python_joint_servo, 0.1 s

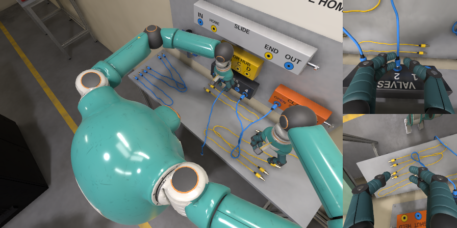R joints 93 100 -74 131 108 -85 -26, 319 -316 1019, -4 1 -100, 21 98 0, 40, tips 0 -29 146, 12 27 146, -12 28 146. L joints 94 33 -73 86 80 -86 -17, 510 9 936, 14 0 -99, -1 100 0, 14, tips 0 16 144, 12 -15 146, -12 -16 145. Torso joints 474. Base. Camera 12 -297 1675, 25 44 -86, 73 -67 -13
right.servo_j([1.629, 1.739, -1.299, 2.294, 1.882, -1.486, -0.447])
right.gripper.move(0.040)
right.move_thumb(0.000, -0.029, 0.146)
right.move_index(0.012, 0.027, 0.146)
right.move_middle(-0.012, 0.028, 0.146)
left.servo_j([1.642, 0.574, -1.277, 1.504, 1.403, -1.499, -0.293])
left.gripper.move(0.014)
left.move_thumb(0.000, 0.016, 0.144)
left.move_index(0.012, -0.015, 0.146)
left.move_middle(-0.012, -0.016, 0.145)
torso.move(0.474)
base.move(0.000, 0.000, 0.000)

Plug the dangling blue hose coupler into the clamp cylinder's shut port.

right.servo_j([1.592, 1.704, -1.325, 2.264, 1.928, -1.476, -0.337])
right.move_index(0.012, 0.028, 0.146)
left.servo_j([1.649, 0.681, -1.238, 1.682, 1.444, -1.553, -0.221])
left.gripper.move(0.026)
left.move_thumb(0.000, 0.022, 0.145)
left.move_index(0.012, -0.021, 0.147)
left.move_middle(-0.012, -0.021, 0.147)
